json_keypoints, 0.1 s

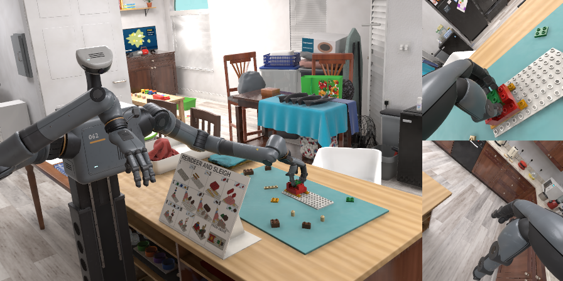R 495 -102 409, 0 0 -100, 100 0 0, 96, tips 17 -13 122, 29 106 123, 6 107 125, -18 107 121. L 354 744 70, -1 0 -100, -14 -99 0, 26, tips 17 -26 123, 25 -68 124, 6 -68 124, -13 -42 57. Base. Camera 1560 -650 862, -76 58 -30, 63 78 -8
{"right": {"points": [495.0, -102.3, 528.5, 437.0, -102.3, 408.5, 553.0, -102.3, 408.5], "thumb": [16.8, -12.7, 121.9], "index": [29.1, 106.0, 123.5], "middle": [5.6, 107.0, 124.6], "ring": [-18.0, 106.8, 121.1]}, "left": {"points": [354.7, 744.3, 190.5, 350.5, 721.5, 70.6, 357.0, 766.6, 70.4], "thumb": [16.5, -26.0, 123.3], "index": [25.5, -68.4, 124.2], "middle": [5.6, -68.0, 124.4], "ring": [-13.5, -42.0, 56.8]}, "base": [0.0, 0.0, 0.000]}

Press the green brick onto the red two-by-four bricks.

{"right": {"points": [495.1, -102.3, 528.5, 437.1, -102.3, 408.5, 553.1, -102.3, 408.5]}, "left": {"points": [354.8, 744.5, 187.6, 351.6, 728.8, 67.6, 356.1, 759.5, 67.5], "thumb": [19.8, -53.1, 113.6], "index": [24.5, -54.0, 120.4], "middle": [5.6, -53.4, 118.6], "ring": [-13.2, -41.3, 57.2]}}
